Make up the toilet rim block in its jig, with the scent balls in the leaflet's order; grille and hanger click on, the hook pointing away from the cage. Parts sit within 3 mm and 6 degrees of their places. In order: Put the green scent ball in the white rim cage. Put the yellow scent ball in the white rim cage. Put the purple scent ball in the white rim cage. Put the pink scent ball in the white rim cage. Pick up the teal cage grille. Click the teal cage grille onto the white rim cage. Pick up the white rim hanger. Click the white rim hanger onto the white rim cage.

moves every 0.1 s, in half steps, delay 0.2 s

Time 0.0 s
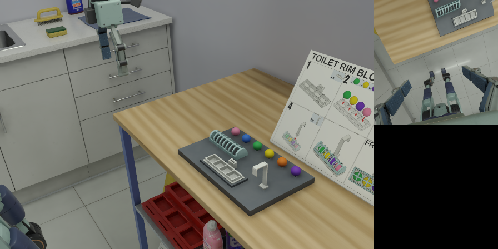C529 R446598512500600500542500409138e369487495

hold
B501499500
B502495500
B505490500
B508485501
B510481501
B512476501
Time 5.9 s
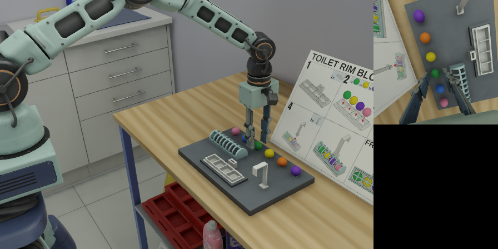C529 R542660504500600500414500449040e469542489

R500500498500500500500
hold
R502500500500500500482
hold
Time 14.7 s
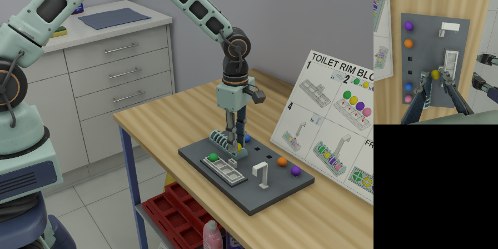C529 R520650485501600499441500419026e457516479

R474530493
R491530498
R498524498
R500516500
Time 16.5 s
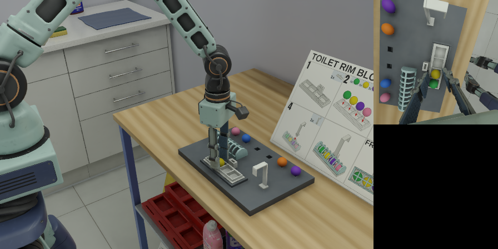C529 R512657483500600499446499416040e458516479

R574476481500510500500
R587492476500518500500
R589498475500522500500
R589498477500524500500
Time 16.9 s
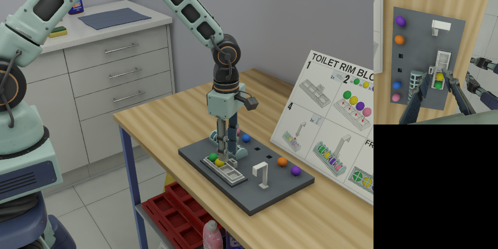C529 R523651481500600499441500419040e461519477

R591500477500526500500
R591502477500526498500
R591500477500524498500
R585500478500524498500
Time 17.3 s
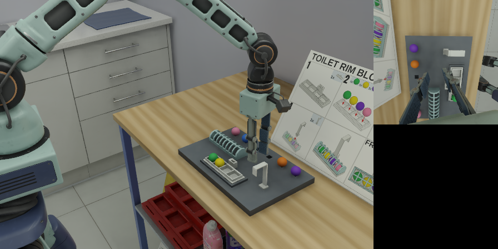C529 R543651476499600499427499431040e471532475

R576504480502524498500
R552510487501518496500
R527514492499512496500
R510508500500506498500
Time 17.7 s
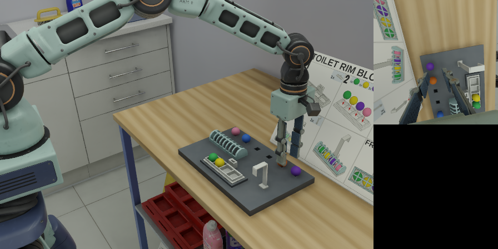C529 R560652471499600499416499445040e479547470

R504502499
hold
hold
R500510502
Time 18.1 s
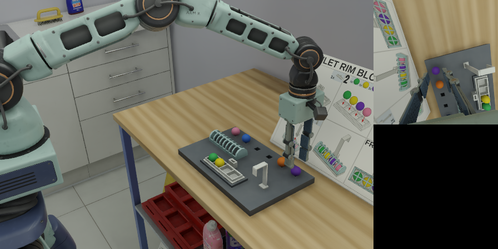C529 R562653471500600499414499448040e480549469

R500520500500502500500
R502526500
R502524500502502500500
R500522500
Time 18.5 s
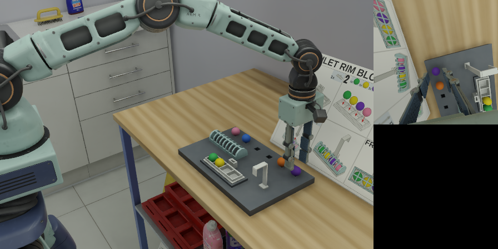C529 R562656471500600499414500449040e481552469

R500518500
R500510502
hold
hold
